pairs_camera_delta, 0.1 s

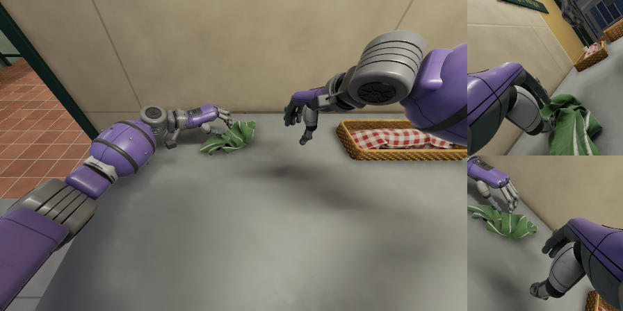R 157 -63 451, -1 64 77, -27 -74 61, 55, tips 15 12 124, 21 82 125, 4 82 125, -12 83 122. L -32 -91 613, 58 32 75, -71 65 26, 24, tips 15 -28 125, 21 -67 125, 4 -67 125, -12 -67 122. Base. Head 0 49. Camera 463, 0 -66 -75

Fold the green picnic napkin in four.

R: position x=+0 y=+0 z=+0 grip=+1 thumb thumb_x=+0 thumb_y=+0 thumb_z=+0 index index_x=+0 index_y=+0 index_z=+0 middle middle_x=+0 middle_y=+0 middle_z=+0 ring ring_x=+0 ring_y=+0 ring_z=+0 | L: position x=+5 y=-1 z=+2 rotation rx=+0.0 ry=-0.1 rz=+0.0 grip=-1 thumb thumb_x=+0 thumb_y=+0 thumb_z=-1 index index_x=+0 index_y=+0 index_z=+0 middle middle_x=+0 middle_y=+0 middle_z=+0 ring ring_x=+0 ring_y=+0 ring_z=+0 | base forward=+0 left=+0 turn_left=+0.0
